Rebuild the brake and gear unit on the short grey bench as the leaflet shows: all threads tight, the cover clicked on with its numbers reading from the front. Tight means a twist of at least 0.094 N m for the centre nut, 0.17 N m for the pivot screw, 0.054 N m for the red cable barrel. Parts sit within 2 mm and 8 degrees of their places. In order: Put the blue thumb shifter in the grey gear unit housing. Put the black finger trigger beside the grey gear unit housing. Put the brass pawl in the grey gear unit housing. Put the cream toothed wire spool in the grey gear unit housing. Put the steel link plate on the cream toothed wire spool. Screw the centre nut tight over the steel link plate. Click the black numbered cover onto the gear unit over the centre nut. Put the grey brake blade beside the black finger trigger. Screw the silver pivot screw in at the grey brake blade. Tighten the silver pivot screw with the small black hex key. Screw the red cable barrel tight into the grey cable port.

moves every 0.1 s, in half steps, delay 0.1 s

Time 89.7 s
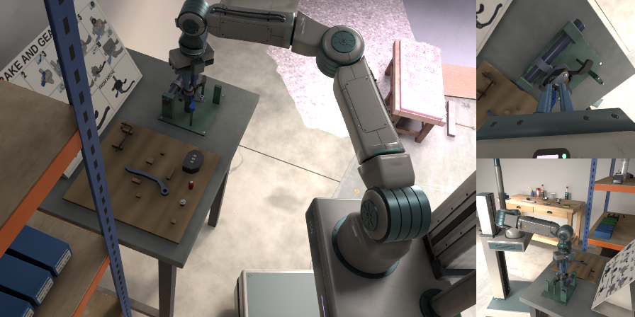C553 R495723475497600499587503549012e580660449

hold
R500504500
R501502502
hold
R498502501
hold
R497502500
R499502498
hold
R500502497
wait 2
R502502499
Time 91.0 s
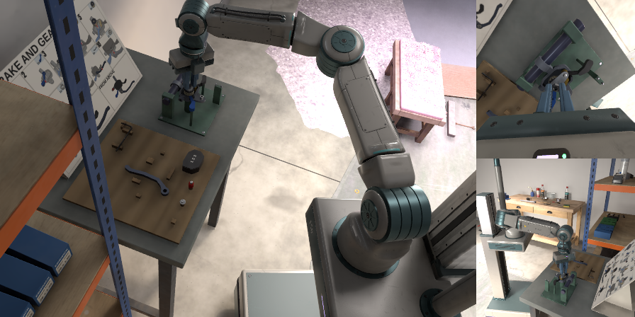C553 R495723475497600499587503549012e580660449

hold
R503502500
hold
R501502502
R500502500
hold
R499506498
hold
R499508498
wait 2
R501506502
R502502503
R500502503
R497502502
R496502501
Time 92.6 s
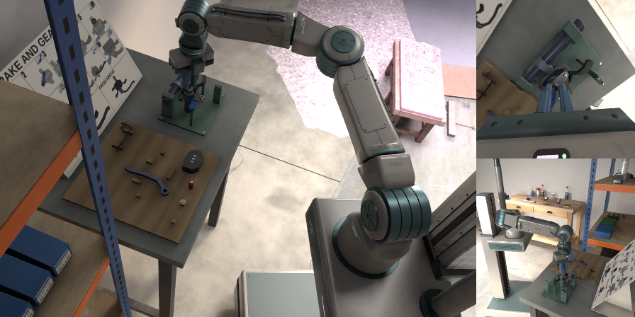C553 R495723475498600499587503549012e580660449

R494502499
R496502498
R498502497
R499502496
R502502496
hold
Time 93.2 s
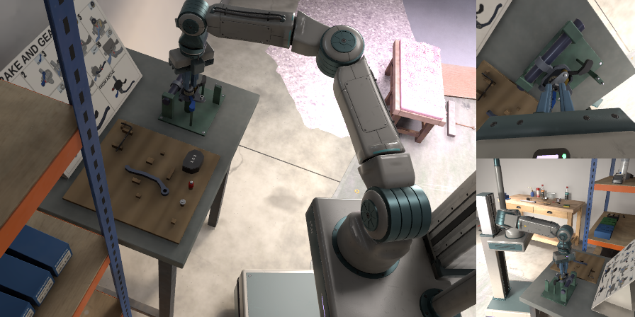C553 R495723475497600500587502549012e580660449

hold
R504502499
hold
R501502502
hold
R500502500
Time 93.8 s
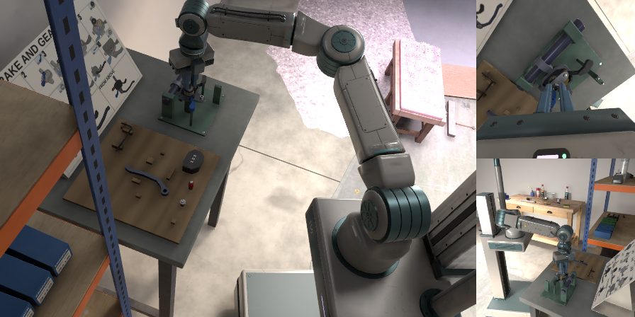C553 R495723475497600499587503549012e580660449

R499502498
R499506498
hold
R499508498
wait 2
R500496500
R500486500
R502484499
hold
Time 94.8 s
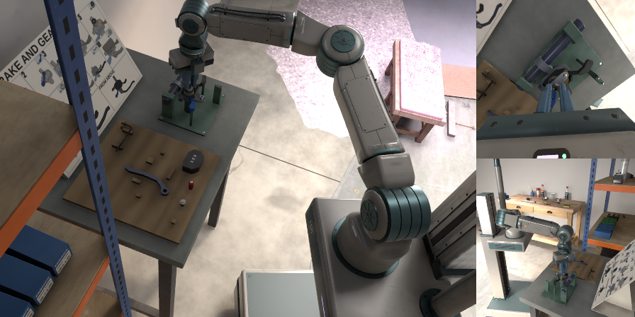C553 R495723475498600499587502549012e580660449

hold
R502500499
R498518501
R500518500
hold
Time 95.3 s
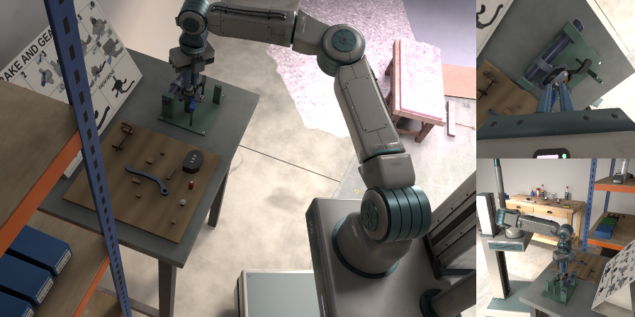C553 R495723475498600499587502549012e580659449

hold
R500502500498548501500e500500500
R500500500498598501500
R502500499500624500500e497482492
R502500499500626500500
